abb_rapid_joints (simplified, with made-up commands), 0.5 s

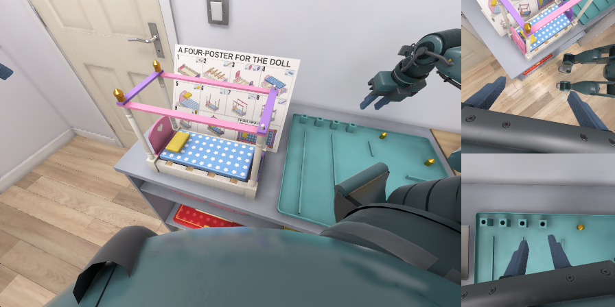R joints 112 105 -105 90 -102 76 16, 341 -666 151, 30 -19 -94, -50 -86 1, 35. L joints 113 45 -88 83 -55 93 130, 487 179 353, -3 -44 -90, -100 7 0, 110. Torso joints 390. Base. Head -27 49. Camera 99 -35 495, 58 -29 -76, -45 -89 0
T_ROB_R: MoveAbsJ [111.7,104.9,-105.2,90.1,-101.8,76.2,16.1], v10, fine, tool0;
T_ROB_R: g_MoveTo 35.3;
T_ROB_L: MoveAbsJ [112.6,45.5,-88.3,82.5,-54.9,93.0,130.1], v10, fine, tool0;
T_ROB_L: g_MoveTo 110.0;
Set_torso [390.4];
Set_base [0.0,0.0,0.0];
Set_head [-26.7,49.4];

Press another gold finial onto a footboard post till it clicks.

T_ROB_R: MoveAbsJ [112.8,103.6,-116.4,69.5,-98.2,64.2,11.3], v300, fine, tool0;
T_ROB_R: g_MoveTo 38.3;
T_ROB_L: MoveAbsJ [112.3,45.7,-88.4,82.8,-55.1,92.6,130.0], v10, fine, tool0;
Set_torso [393.2];
Set_head [-26.6,49.4];
